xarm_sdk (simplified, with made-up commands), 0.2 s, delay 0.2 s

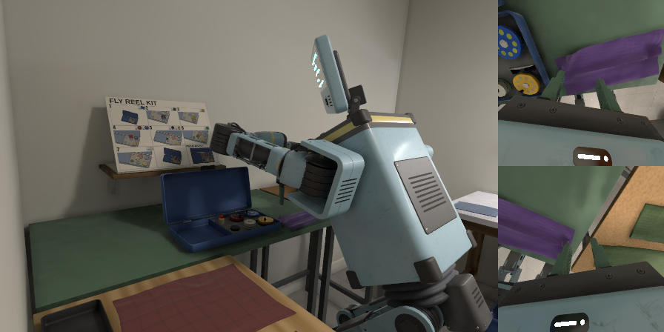R 406 -165 86, 0 -1 -100, 62 -78 1, 36. L 359 32 84, 1 -1 -100, -42 -91 0, 59. Base. Camera -409 909 432, 75 -64 -18, -64 -77 5
right.set_servo_cartesian([406.1, -165.3, 86.0, 179.7, 0.3, 38.5])
right.set_gripper_position(275)
left.set_servo_cartesian([359.2, 31.5, 83.8, 179.8, -0.4, -24.8])
left.set_gripper_position(452)
base.move(0.0, 0.0, 0.0)

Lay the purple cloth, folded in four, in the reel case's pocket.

right.set_servo_cartesian([435.9, -211.7, 127.2, 179.8, 0.3, 30.5])
left.set_servo_cartesian([345.8, -4.4, 108.1, 179.9, -0.3, -8.1])
left.set_gripper_position(539)
base.move(-0.1, 0.0, 0.0)
